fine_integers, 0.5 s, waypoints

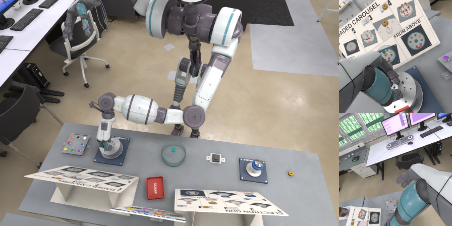R 507 -363 593, 73 23 -64, 1 -94 -33, 119, tips 21 -14 152, 30 130 154, 6 130 155. L 722 -210 84, 3 1 -100, -94 -33 -4, 13, tips 22 -43 152, 31 -76 154, 6 -77 154. Camera 1058 344 1104, -53 -26 -81, -42 91 -2
50730,-36331,59320,-25857,1764,-11322,11900,2135,-1361,15190,2992,12957,15361,577,13025,15452,72230,-21001,8388,-25370,17982,-301,1334,2240,-4270,15245,3060,-7555,15391,632,-7734,15424

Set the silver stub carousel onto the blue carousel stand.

50702,-36329,59332,-25853,1750,-11322,11900,2124,-1353,15192,2996,12954,15362,572,13022,15453,72271,-20995,7047,-25372,17978,-313,0,2341,-5585,14835,2958,-6874,15143,673,-7066,15149
